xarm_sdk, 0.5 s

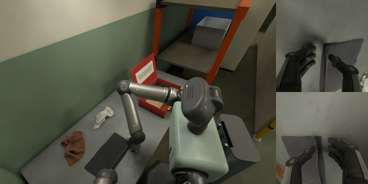R 371 -98 30, 29 -13 -95, -86 39 -32, 34, tips 0 -27 145, 23 25 146, 0 25 147, -23 25 147. L 480 143 30, 29 -15 -95, 85 -41 32, 34, tips 0 26 145, 23 -25 147, 0 -25 147, -23 -25 146. Base. Camera 237 325 1016, 13 -72 -69, -98 -17 -1
right.set_servo_cartesian([371.2, -97.8, 30.3, -161.6, 0.0, -114.5])
right.set_gripper_position(226)
right.move_thumb(0.0, -26.6, 145.2)
right.move_index(23.0, 25.1, 146.4)
right.move_middle(0.0, 24.7, 146.6)
right.move_ring(-23.0, 25.2, 146.7)
left.set_servo_cartesian([480.2, 143.2, 30.3, 161.2, 0.4, 64.0])
left.set_gripper_position(228)
left.move_thumb(0.0, 26.3, 144.7)
left.move_index(23.0, -25.2, 146.6)
left.move_middle(0.0, -25.2, 146.5)
left.move_ring(-23.0, -25.1, 146.4)
base.move(0.0, 0.0, 0.0)

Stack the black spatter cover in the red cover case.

right.set_servo_cartesian([352.5, -88.1, 49.9, -175.4, 0.3, -113.8])
right.set_gripper_position(231)
right.move_thumb(0.0, -26.8, 144.9)
right.move_index(23.0, 25.3, 146.4)
right.move_middle(0.0, 24.8, 146.5)
right.move_ring(-23.0, 24.7, 146.5)
left.set_servo_cartesian([458.5, 152.9, 50.8, 175.5, 0.0, 64.8])
left.set_gripper_position(229)
left.move_thumb(0.0, 27.0, 145.1)
left.move_index(23.0, -25.3, 146.7)
left.move_middle(0.0, -26.0, 146.6)
left.move_ring(-23.0, -25.0, 146.2)
base.move(0.0, -0.1, 0.0)
